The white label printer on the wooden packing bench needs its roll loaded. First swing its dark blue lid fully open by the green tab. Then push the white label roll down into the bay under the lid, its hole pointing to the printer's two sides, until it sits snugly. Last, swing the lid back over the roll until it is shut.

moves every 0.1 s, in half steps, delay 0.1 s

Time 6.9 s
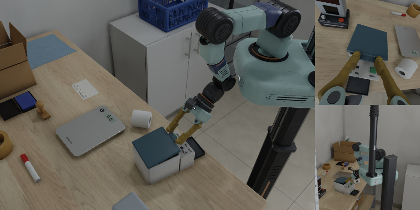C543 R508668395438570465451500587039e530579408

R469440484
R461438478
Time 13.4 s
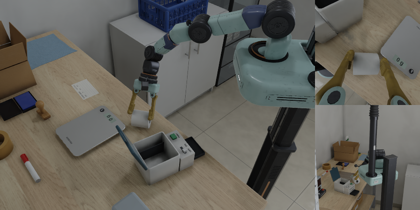C543 R480686433478583449408500538068e530605449

hold
hold
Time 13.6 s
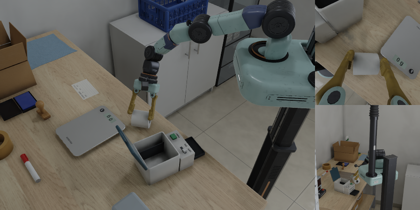C543 R480686433478583449408500538067e530605449

hold
hold
R499484498498504501500
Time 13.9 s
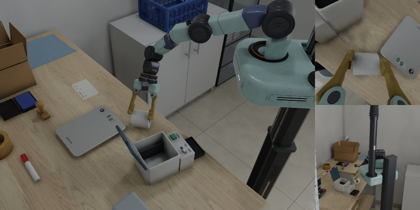C543 R480686433478583449408500538067e530605449

R499464496494508502500
R501444489491516505500
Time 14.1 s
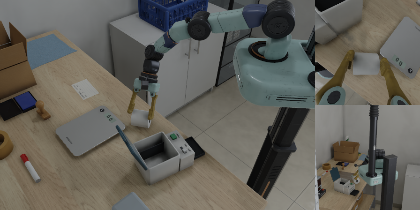C543 R479682432476582448409500541067e529599450

R504434478488524508500
R510432466486528508500
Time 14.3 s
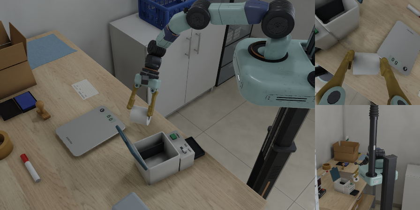C543 R479675430469579447413499549067e528589450

R513438457485528506500
R515446448485530506500
